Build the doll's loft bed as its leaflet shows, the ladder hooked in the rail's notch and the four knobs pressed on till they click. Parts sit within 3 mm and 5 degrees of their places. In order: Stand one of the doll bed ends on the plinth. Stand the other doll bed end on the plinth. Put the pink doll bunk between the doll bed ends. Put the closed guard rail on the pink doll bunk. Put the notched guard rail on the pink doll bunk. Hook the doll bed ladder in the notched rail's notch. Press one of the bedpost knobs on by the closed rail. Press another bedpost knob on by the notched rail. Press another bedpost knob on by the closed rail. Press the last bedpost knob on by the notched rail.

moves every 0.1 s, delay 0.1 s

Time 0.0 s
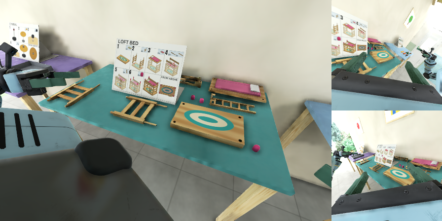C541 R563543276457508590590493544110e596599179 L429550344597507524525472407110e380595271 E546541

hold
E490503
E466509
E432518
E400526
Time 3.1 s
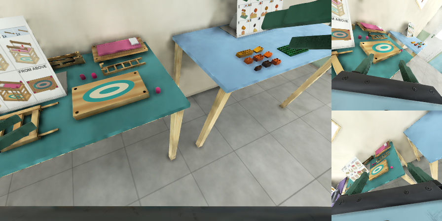C553 R554527311454547575585546524110e625562266 L413576300544526586590479461057e385600189 E500553

R535498495484523501500e528452478 L527481535487495500500
R533499494485522502500e524457476 L519467527489496502500
R531499494485521503500e517462479 L512458519491496503500
R526500494487518502500e511472485 L507460513492497503500
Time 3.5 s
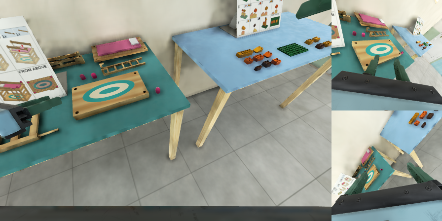C553 R568526309478564574586549484110e635543257 L424567313539541583592474470042e369588218 E500553

R521500494490515501500e506480489 L505466509494498503500e474446535
R518501495492513501500e504484491 L505470507495499502500e479447524
R517501495492512501500e504485492 L505471506496499502500
R516501495492512501500e502487494 L505473506496499502500e491458521
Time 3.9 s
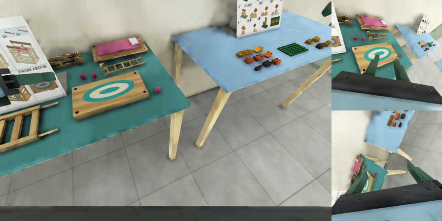C553 R577526307491573568579547460110e637537254 L426554317535549580593475475042e362571228 E500553

R516500495492511501500e501489496 L504475506496499502500e497469523
R515500496493511501500 L503475506496499502500
R515500496493511501500 L505475506496500501500
R516501495492512501500 L505474506496499502500
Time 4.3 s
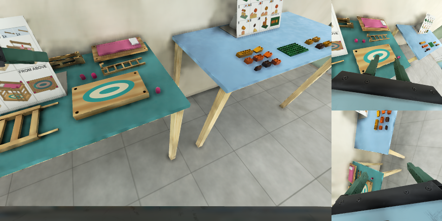C553 R584527305501580560570542442110e638533252 L428543319531555577595477478042e360558239 E500553

R517501494491513501500e504481486 L506472506496499502500
R515500495492512501500e505480484 L505476505496499502500
R511500496495508501500e503487488 L503484503
R506501497497505501500e501493493 L501492502498500501500
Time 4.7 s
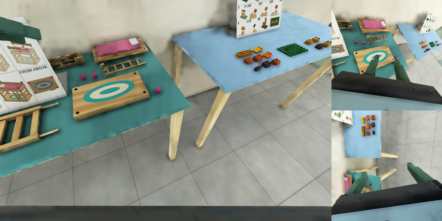C553 R590527303510587549557535426110e639527248 L429533322529561574596478481042e366554254 E500553

R503499499e501494494 L501494501
R501499499499501500500
L500499500
hold
